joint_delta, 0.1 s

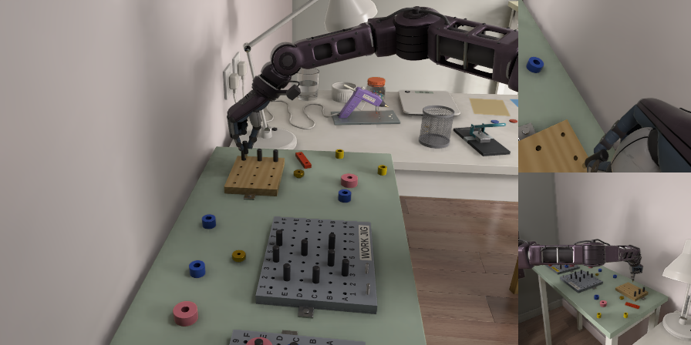R joints 97 48 -111 65 110 -42 -14, 636 -286 87, 0 0 -100, 91 42 0, 0, tips 13 29 104, 14 48 106, 6 37 57, -8 34 51, -17 33 46. Torso joints 584. Base. Camera 403 672 538, 18 -87 -47, -98 -19 -3

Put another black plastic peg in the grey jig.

R563523435676377541705499t502512496i502488495m500500497r500500498l500500498 B500500500
